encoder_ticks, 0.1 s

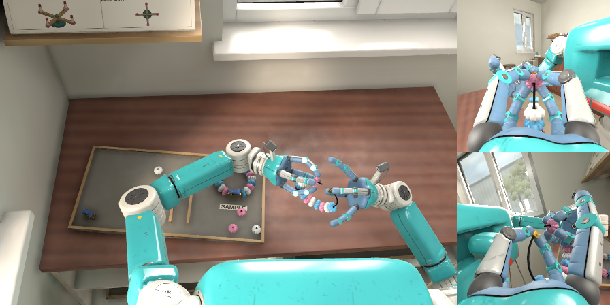R joints 18 32 -17 115 144 -58 78, 344 -104 224, -16 89 42, 38 45 -81, 6, tips 0 -9 123, 76 0 122, 0 10 123, -76 0 122. L joints 63 29 -59 85 -9 62 -141, 371 -61 226, -53 -80 27, -50 55 67, 21, tips 0 18 123, 17 0 123, 0 -16 122, -17 0 123. Torso joints 368. Base. Camera -138 196 1080, 57 -5 -82, -3 -100 4
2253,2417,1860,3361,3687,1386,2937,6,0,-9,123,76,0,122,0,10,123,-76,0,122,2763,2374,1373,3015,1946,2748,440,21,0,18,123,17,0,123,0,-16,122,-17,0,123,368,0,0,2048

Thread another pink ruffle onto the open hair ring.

2253,2417,1859,3361,3687,1386,2937,0,0,-2,119,75,0,122,0,1,119,-75,0,122,2753,2369,1377,3010,1952,2756,435,6,0,14,121,10,-1,120,0,-10,119,-10,-1,119,368,0,0,2048
